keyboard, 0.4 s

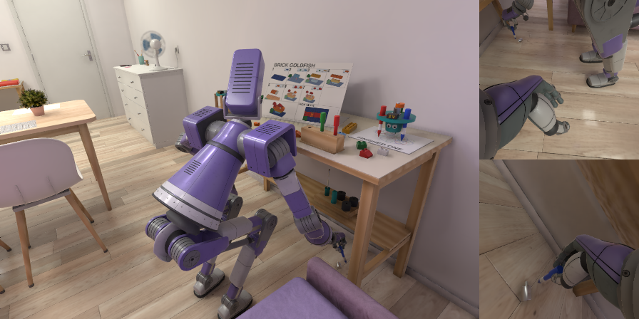R 475 1052 1064, 38 92 -6, 63 -21 75, 11, tips 16 34 124, 24 61 124, 7 60 125, -10 43 56. L -143 901 1306, -56 81 -17, -75 -41 52, 40, tips 15 -19 124, 24 -74 126, 6 -74 125, -10 -40 66. Base. Camera 1168, -2 43 90, 100 6 0

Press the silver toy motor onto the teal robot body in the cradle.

R> a15 r3 w12 i1 e14 j2 x11 thumb 0 0 -1 L> x1
